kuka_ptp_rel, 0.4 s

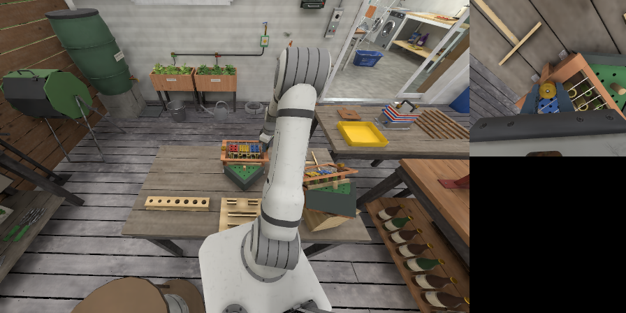R joints 25 33 109 0 37 119, 521 -216 154, 1 -1 -100, -59 81 -2, 28. Torso joints 562. Base. Head -17 50. Camera -3 127 789, 62 -19 -76, -29 -96 0

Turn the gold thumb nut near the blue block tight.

PTP_REL {A1 -0.02, A2 0.16, A3 -0.28, A4 -0.10, A5 0.48, A6 41.33}
GRIP(24.3)
